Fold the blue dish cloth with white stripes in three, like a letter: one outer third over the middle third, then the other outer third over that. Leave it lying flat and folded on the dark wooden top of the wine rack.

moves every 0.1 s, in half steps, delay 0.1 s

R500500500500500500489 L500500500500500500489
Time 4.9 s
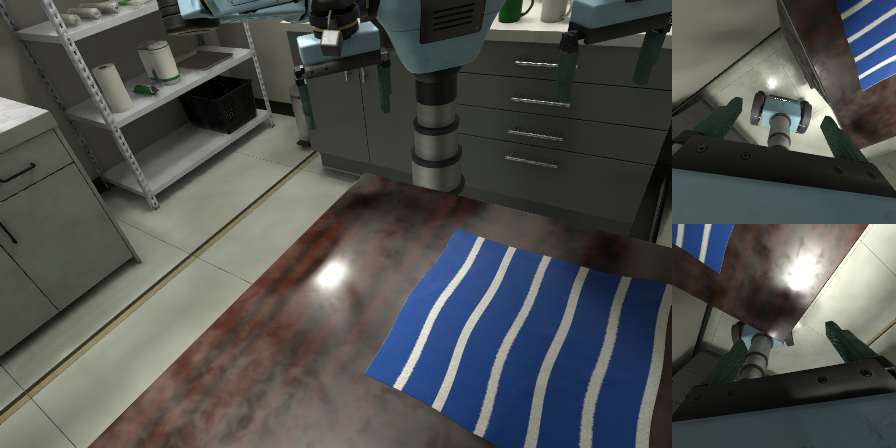C539 R492580410499600501402500482110e430536449 L585580405500600500402500483110e641537454

R499506473494502499500 L482508494497506500500
R499518432487508500487 L454518483493514501479
R499528406483510501500 L433526474490518503500
R500530398480510501488 L428530473488520504488
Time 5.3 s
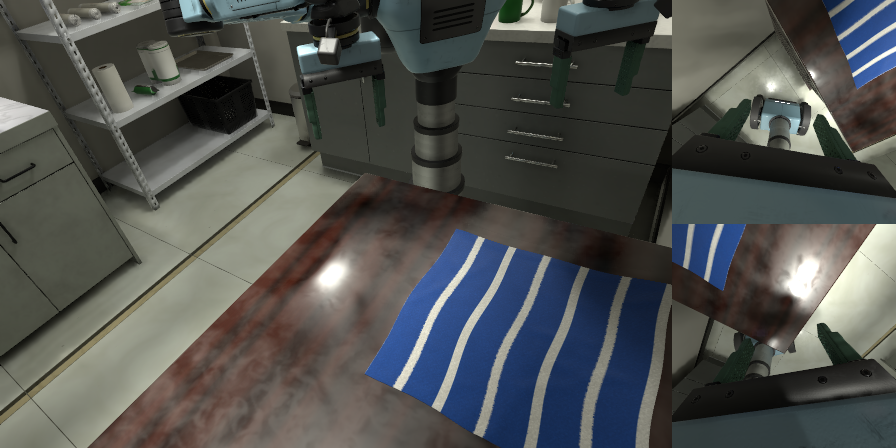C539 R492583400499600495401498486089e431537448 L579583403499600497401499489088e638538452

R500530398477512500500 L432532475487522503500
R500532400477512500487e527506476 L433532477486522501487
R500534400477512500500 L432534475487522503500
R500536400474512500486 L435536475487522503487
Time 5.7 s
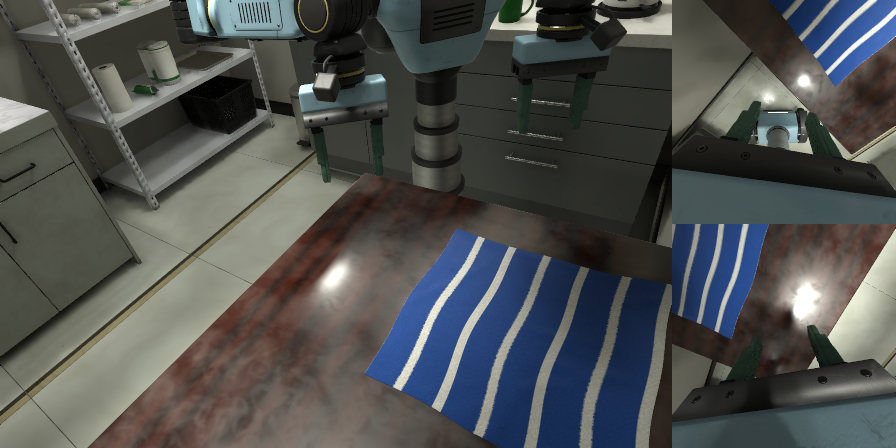C539 R491590378497598479400496495064e438539441 L563590397496599488400497506063e627541448

R500538403474514500500 L436538477487524503500
R499540406474514500485 L436538477487524503485
R499544406473514501500 L436542477484526502500
R501546405472514500492 L436548477484528502492
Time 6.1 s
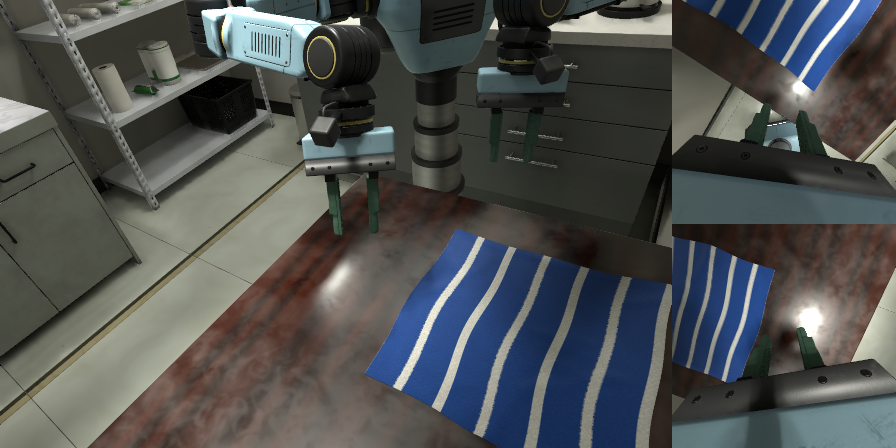C539 R491598357494592462400496506035e445543436 L549598392491597479403496524035e618546445

R502548409472514500500 L439550477485528504500
R500552413470516501500 L441550478482528504500
R501556418469516499500 L445554479482528504500
R502558422469516499500 L448556483482530504500
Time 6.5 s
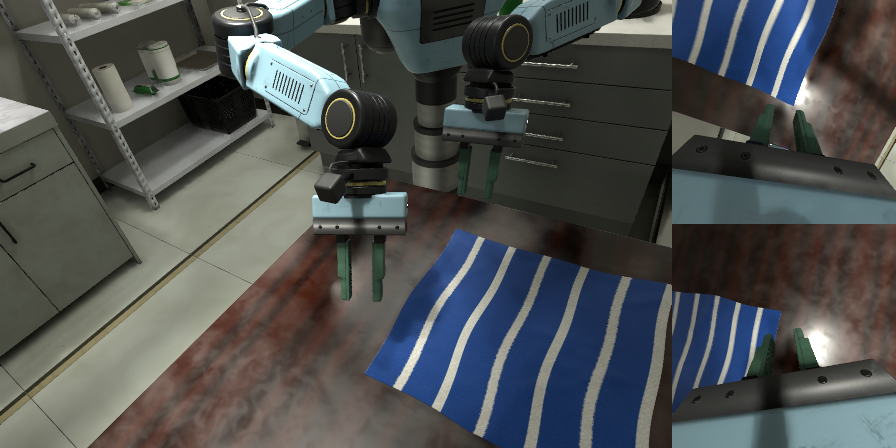C539 R490609338488582445402497518028e455550430 L535609387483594470411498545028e609553444

R501542446477512500500 L463542486487522503500
R501518476 L485518494
hold
hold
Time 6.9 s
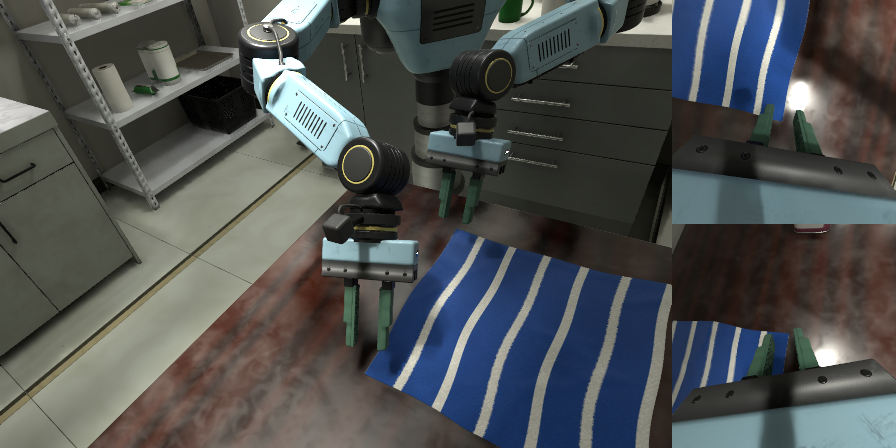C539 R490616328483575436403500524028e463557426 L529617385477591466417500556028e604559444

hold
hold
R501526492 L499526496
R502548483 L498550491
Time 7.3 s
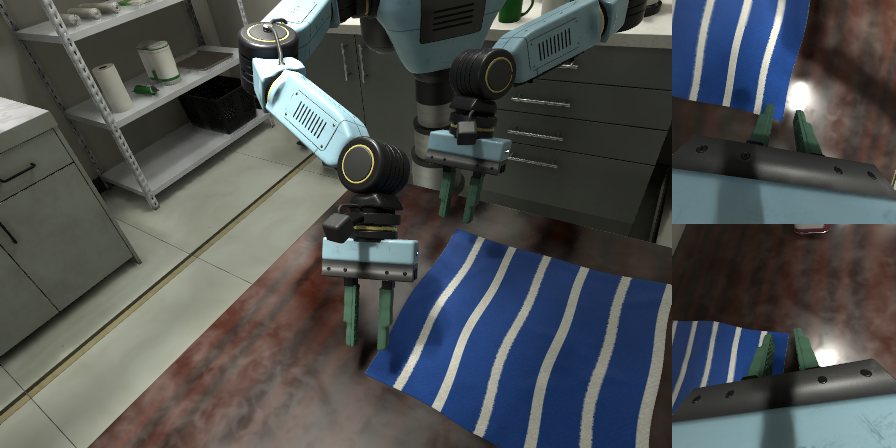C539 R490617328484574435403500524028e463557427 L529617385477591466417500556028e604559444

R502544486 L499548493
R501526494 L500528497
R500516500 L500516503
R500514500 L500518503
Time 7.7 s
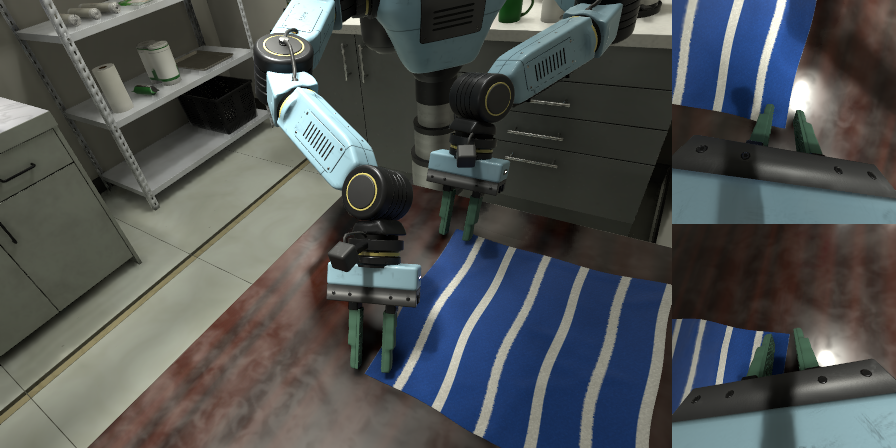C539 R491625326484574435403500524028e468562426 L529624384477591466417500556028e602563445

R500514500500500500500
L501518502
hold
hold
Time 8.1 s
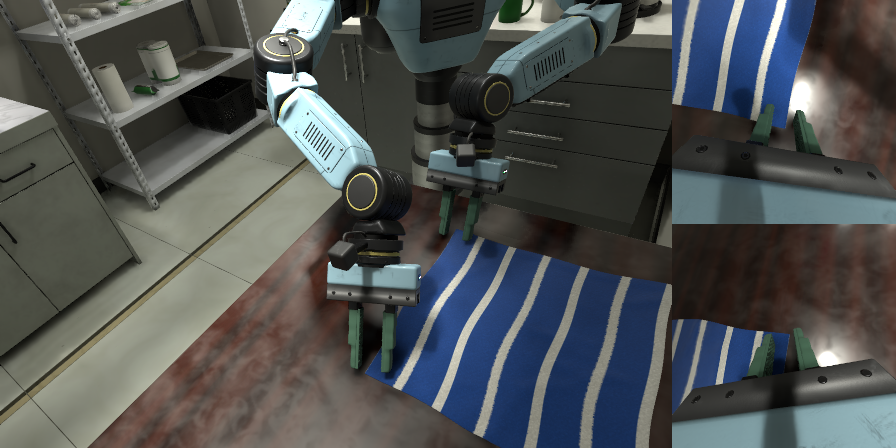C539 R491625326484573434403501524028e468563426 L529625384477591465417501556028e602563445

R502512499503500500493 L503518500503500500493
R504512499503500500486 L504516499503500500486
R506510498 L503514500
R500510500504500502493 L501512502506500501493
R502510499 L503510500
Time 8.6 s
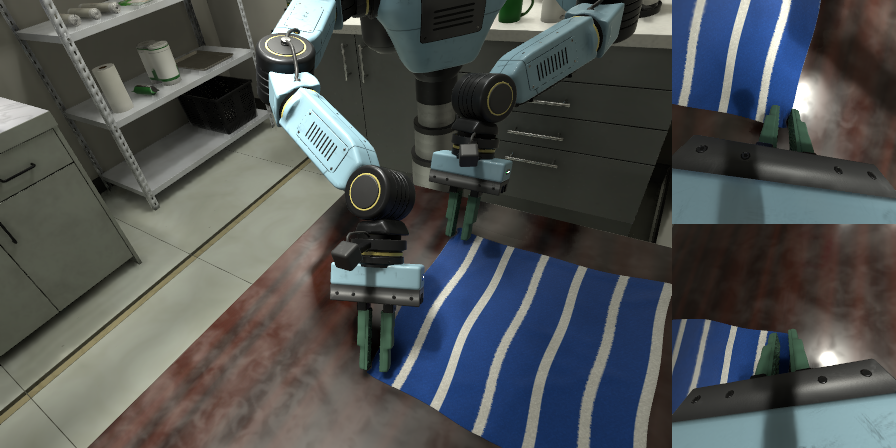C539 R492625326484574434403501524014e468563426 L530624383477591464417501556015e603563445

R503508498501500502495 L504510499503500500495
R504508499 L506508498
R506506498 L506506498
R506506498 L508504497
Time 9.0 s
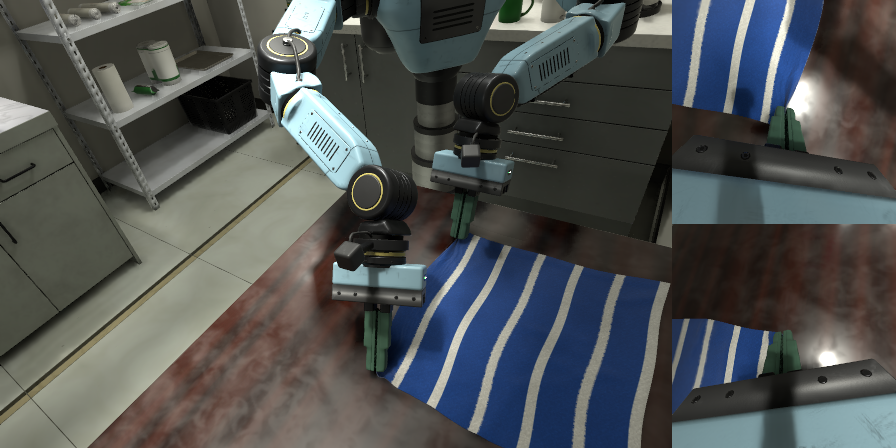C539 R492625325484574434403500524001e469563425 L530624383477591465417501556002e603563445

R504504499
L503502498
hold
hold
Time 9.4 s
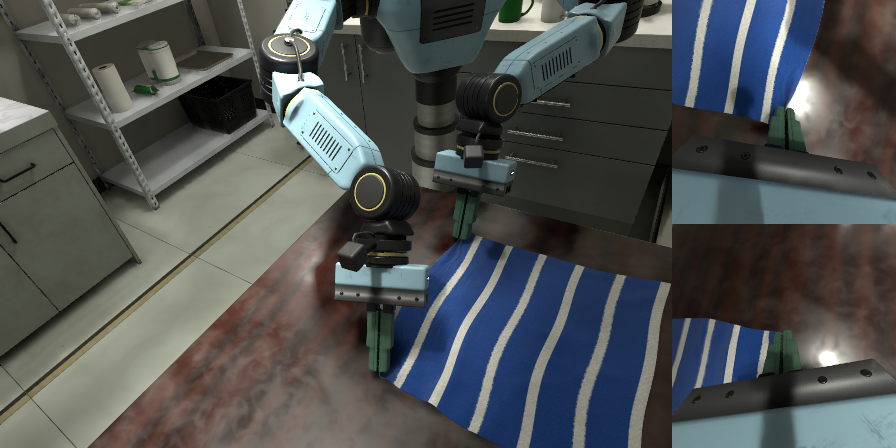C539 R493625325484574434403500524001e470563425 L531624383477591466417500556002e604563445

R477494526506508498500 L480492523498502501500
R450484553510514497500 L457484549495504504500
R437482563510516497500 L448482559494504505500
R440488566512518496500e432470523 L448488559494504505500
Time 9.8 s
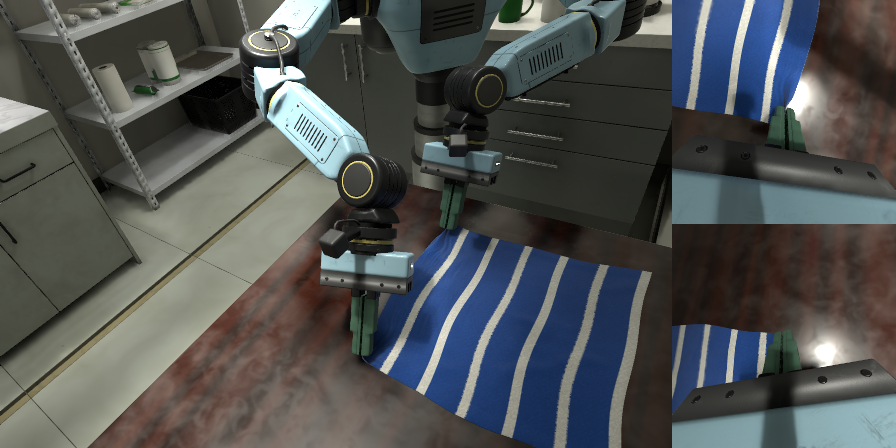C539 R486623332481577439405500530001e462560427 L525622390475590464418500557002e604562444

R443492563512518496500 L449492555494504505500
R440490563512516496500 L448492557494504505500
R439490564512516496500 L448490559495504504500
R439492564512518496500 L448490559495504504500
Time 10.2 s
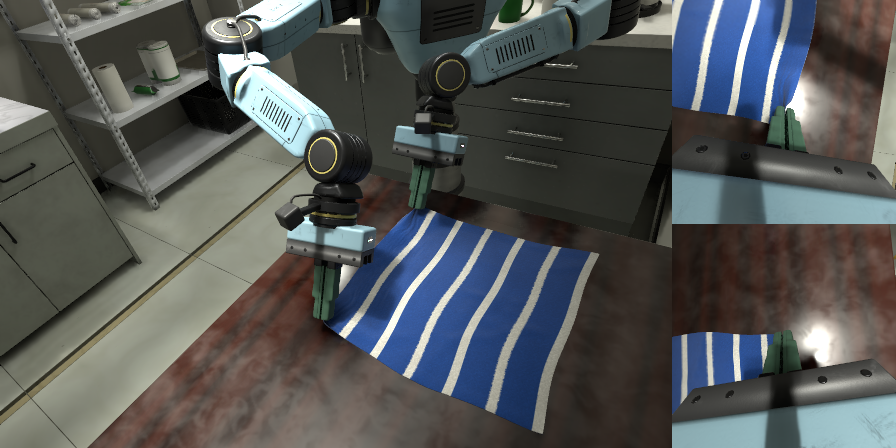C539 R474621346476582448409500542001e448555433 L514620402471587460420500560002e602561444

R441492564512518496500 L451490557494504505500
R443490563511518494500 L451490557494504505500
R442490562512518493500 L449488558494504505500
R443488560512518493500 L449486555494506505500
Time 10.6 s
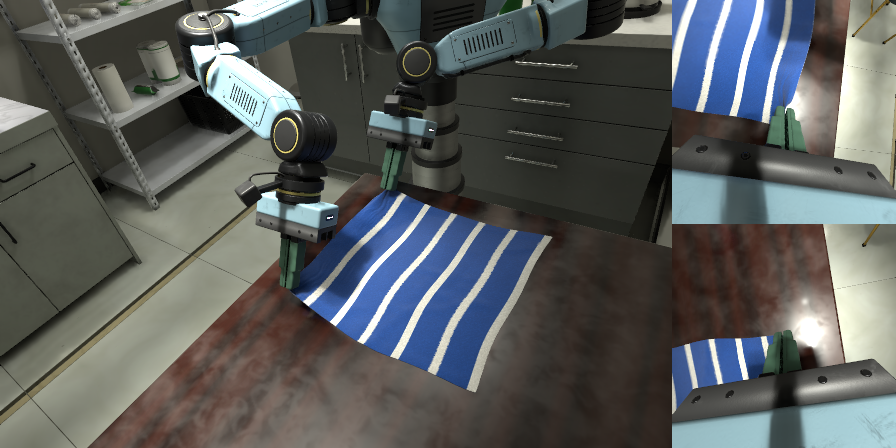C539 R461619361474587459416500554001e435553442 L503618415467584457421500562002e596560445

R446482558511518494500 L454480552494506505500
R459474548508516494500 L467472542497504505500
R496462511505510496500 L500462510501502502500
R534458475 L536458474506500495500
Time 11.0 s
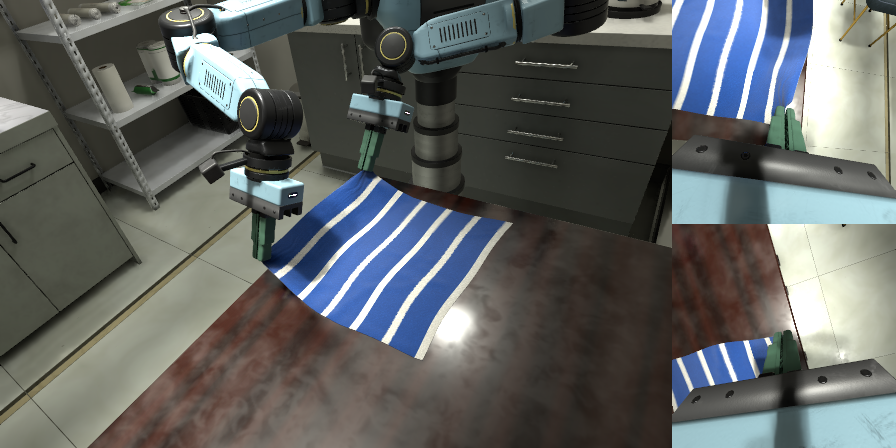C539 R451614372474591468423501564001e426551451 L495613425463581456423500564002e590558446

R558466454503500500500 L557466452509500493500
R563478450 L561480449509500493500e549488494
R561498449 L561498449508500494500e547500496
R561514449 L561516449508500494500e542506498
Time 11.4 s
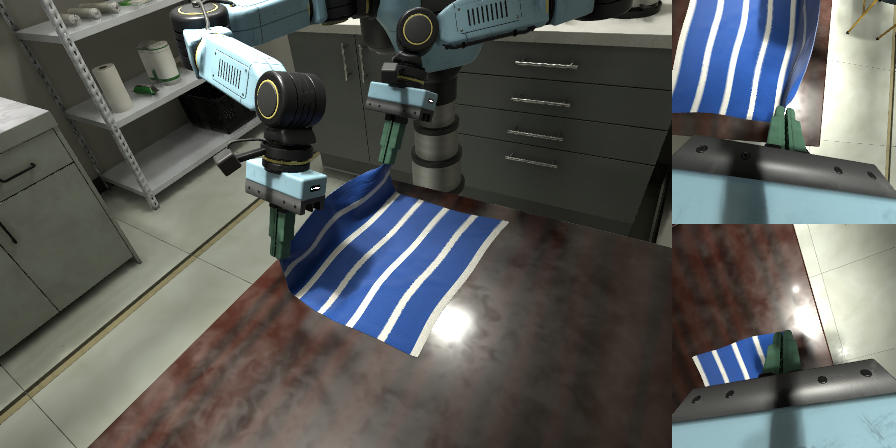C539 R463607362474591469423500564001e435549442 L507606416467586461423500564002e598553444

R560532453e563508457 L558532451508500494500e534514498
R552546459 L550546460508500494500e523522500
R539562469 L539562469509500493500e508532501
R528568478 L528568478509500493500
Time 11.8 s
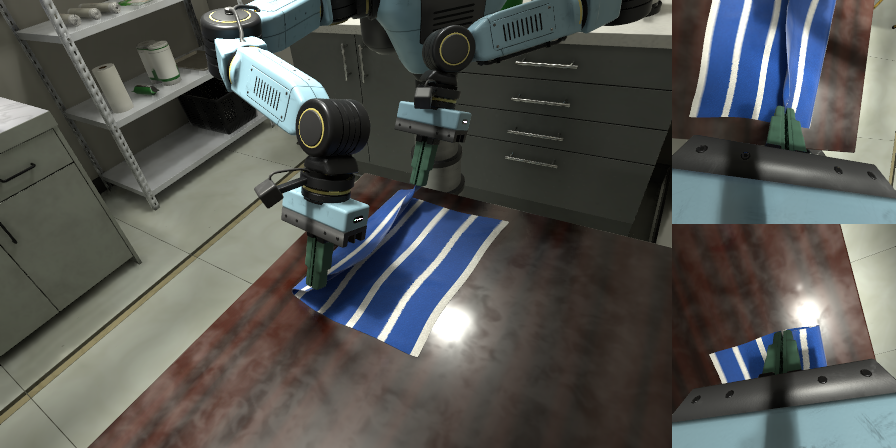C539 R475615352474591469423500564001e449551432 L518615406471590466423500564002e606556444

R513542487 L514542489
L504516499
R500498500 L500500500499500498500
L500500500
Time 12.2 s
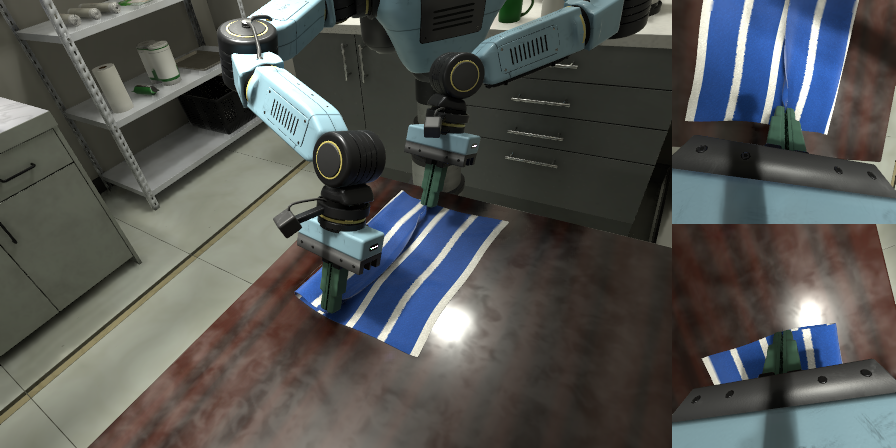C539 R477623350474591469423500564001e455555430 L521622403474591469423500564002e606561444

hold
hold
R509500493 L505498496
R517500486 L508500494
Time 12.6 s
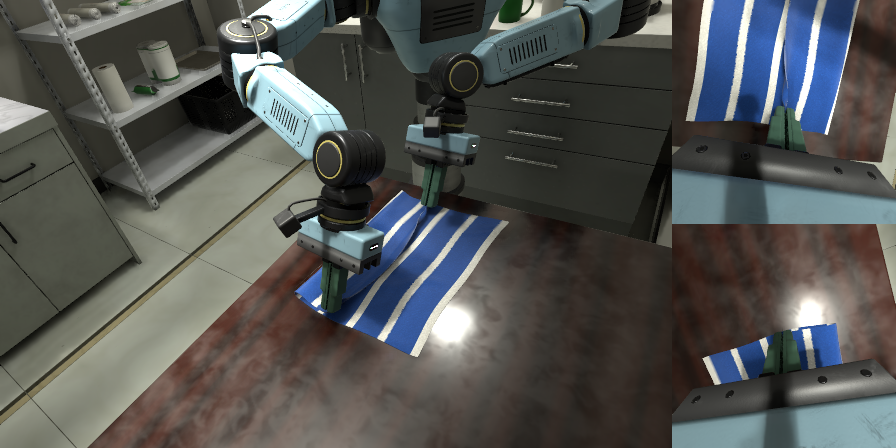C539 R478623350474591469423500564001e455555430 L521622403474591469423500564002e606561444

R516500488 L508500494
R508500494500500500513 L503500498500500500512
R503500498 L502500499
R503500498500500500525 L502500499500500500518
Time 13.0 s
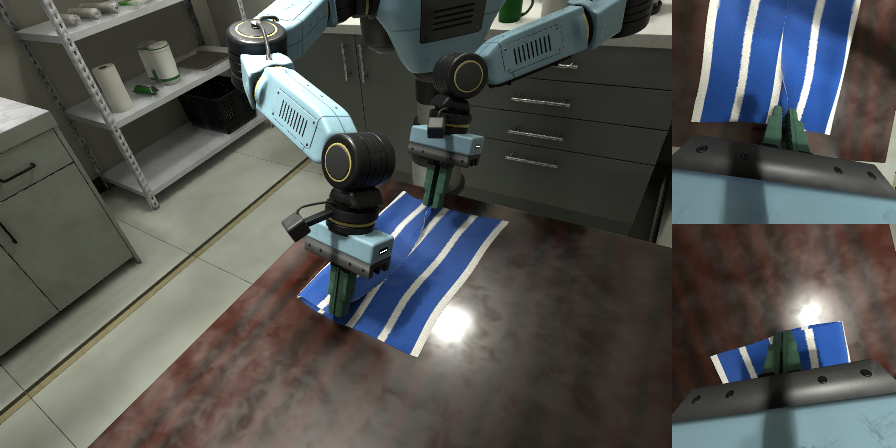C539 R480623348474591469423500564008e459556428 L523622402474591468423500564014e607561444

L503500498
R502500499500500500504 L503498498500500500504
R503496498 L503494498
R508488497 L505488496
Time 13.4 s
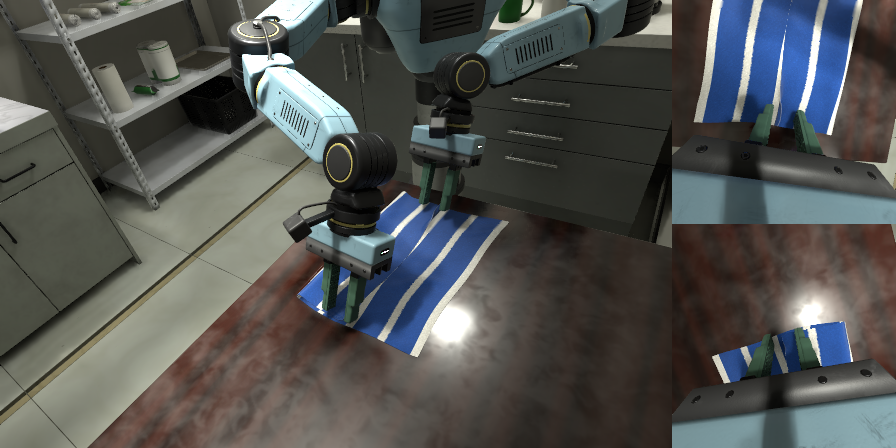C539 R481623347474591469423500564030e459556428 L523622402474591468423500564030e607561444

R514468492492490503500 L514472492
R524454486485480507500 L524456486
R541462478483478508500 L541464478
R558480470483478511497 L556480468
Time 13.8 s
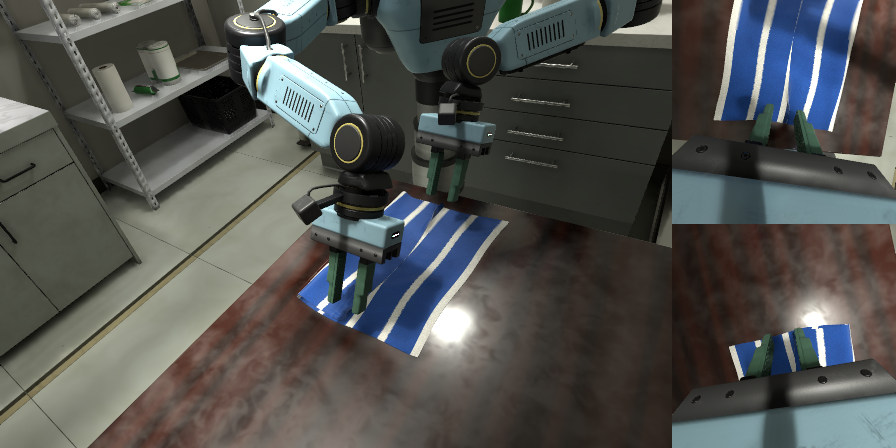C539 R485616345474588460417501556030e459553428 L527615399474591468423500564030e610558444

R565496463485478510500 L567496462
R565504463485478510500 L569506461
R564510465485478510500 L564514465
R561512467485480507500 L558514467
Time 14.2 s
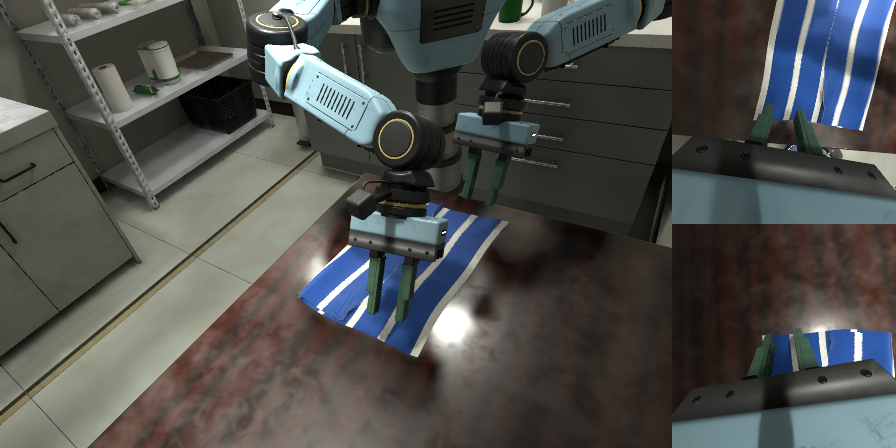C539 R499615337476580446409500542027e467554425 L541615391474591468423500564030e619557445

R538510480491486505500 L537510479
R511504494 L512504493
hold
hold
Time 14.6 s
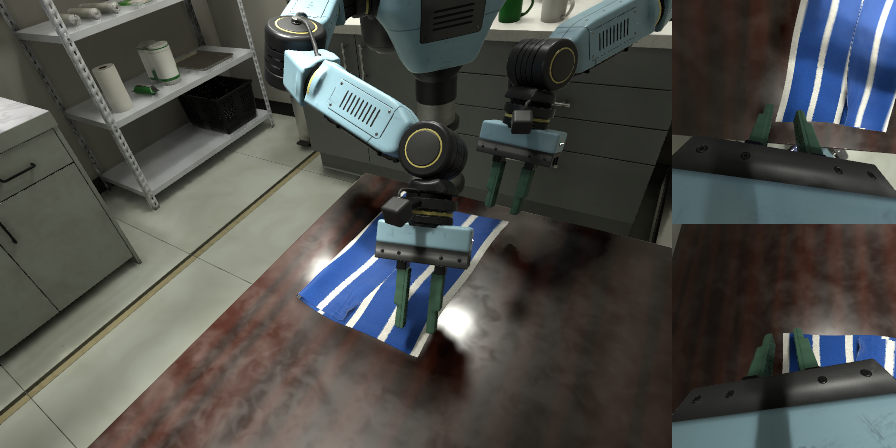C539 R505616333478577440406499534027e474556424 L548616387474591468423500564030e624558446

R499522493496500501500 L506522498
R497542487493500501500 L509542498
R497542492496500501500 L507540499
R498526497 L504526499
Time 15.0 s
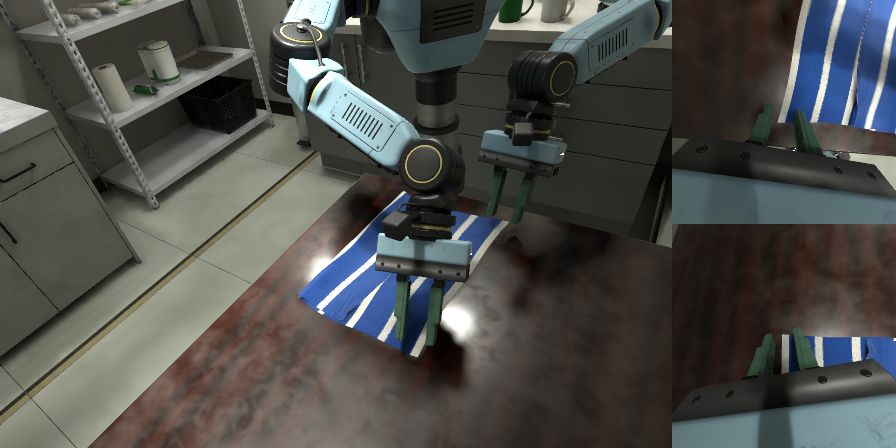C539 R505622331478575437406500534027e475559424 L549622387474591469423500564030e624561447

R500516500 L501516502
R501510502 L500510500
R500508500
R498508501500500500494 L498508501502500499491
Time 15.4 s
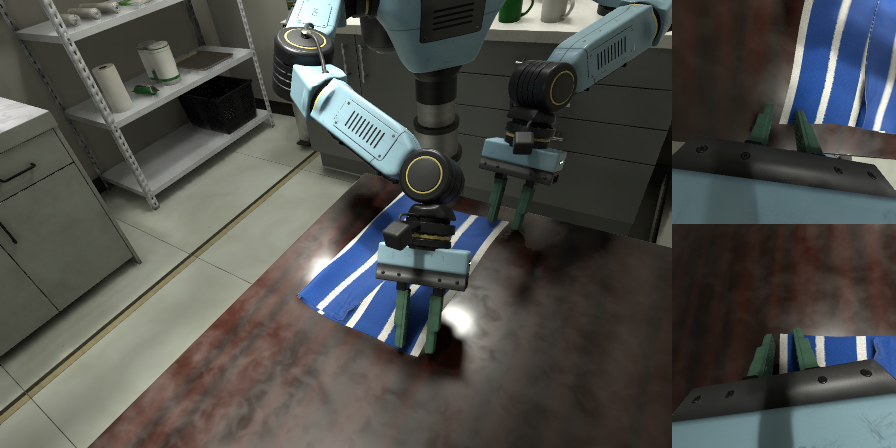C539 R505624331477574437406500534027e476561424 L549624387474591468423500564030e624563447

R497508502 L497508502
R496508501502500499492 L497508502500500500488
R496508501 L497508502
R496508501502500499493 L497508502502500499493
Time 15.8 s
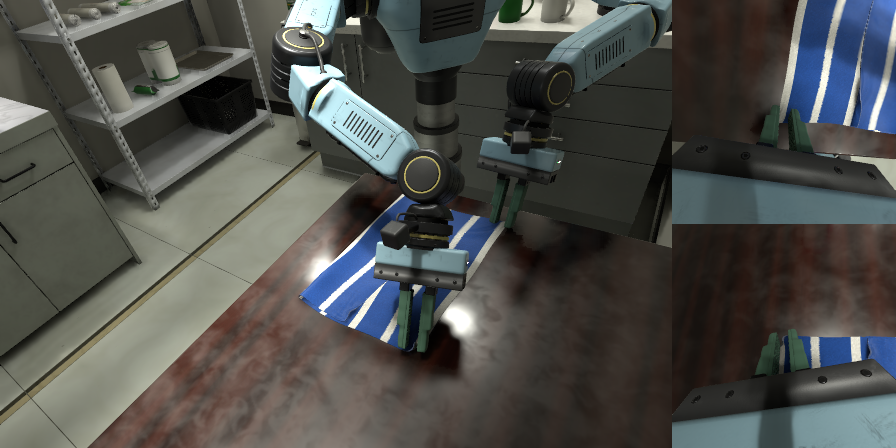C539 R504624332477574436406500534014e475561424 L548624388473591468423500564014e624563447

R494506502502500499493 L495508504502500499493
R494506502502500499495 L497508502502500499495
R494506502 L497506502
R494506502 L497506502
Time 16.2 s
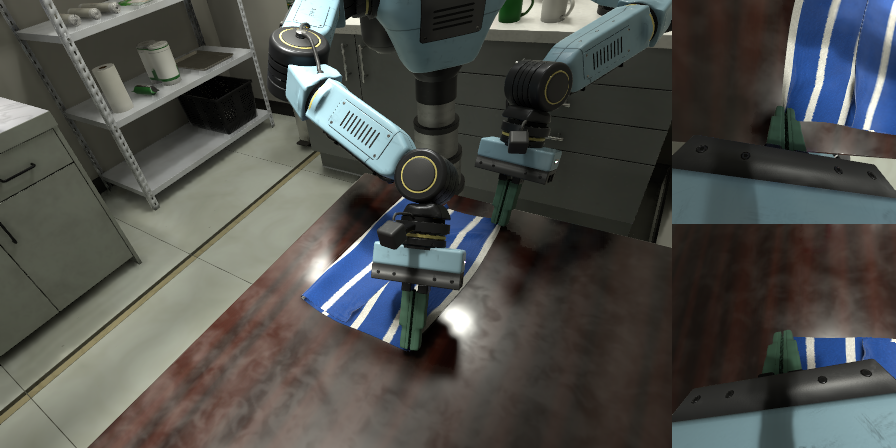C539 R503624332478574437406501534002e474561424 L548624388473591469423500564002e624563447

R493506501 L495506504
R493504501 L495504504
hold
hold
